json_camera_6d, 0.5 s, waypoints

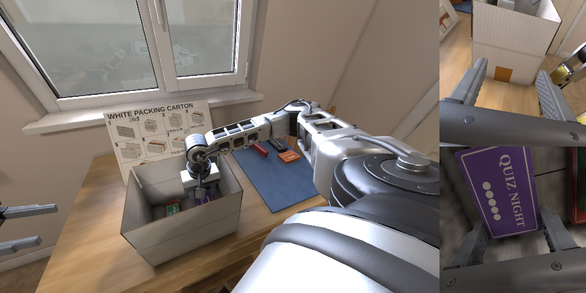R -59 170 507, 0 79 61, -93 22 -28, 59. L -371 161 304, 90 0 43, 36 57 -74, 60. Base. Head -42 38. Camera 513, 0 -79 -62
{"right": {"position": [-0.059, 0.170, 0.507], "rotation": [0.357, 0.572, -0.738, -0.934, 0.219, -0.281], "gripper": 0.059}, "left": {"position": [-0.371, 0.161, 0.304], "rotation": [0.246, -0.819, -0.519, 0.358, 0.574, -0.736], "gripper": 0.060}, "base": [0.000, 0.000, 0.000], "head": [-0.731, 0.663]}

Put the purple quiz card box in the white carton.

{"right": {"position": [-0.058, 0.189, 0.523], "rotation": [0.356, 0.574, -0.737, -0.934, 0.218, -0.282], "gripper": 0.074}, "left": {"position": [-0.371, 0.161, 0.303], "rotation": [0.246, -0.818, -0.520, 0.358, 0.575, -0.736], "gripper": 0.060}, "base": [0.000, 0.000, 0.000], "head": [-0.730, 0.664]}
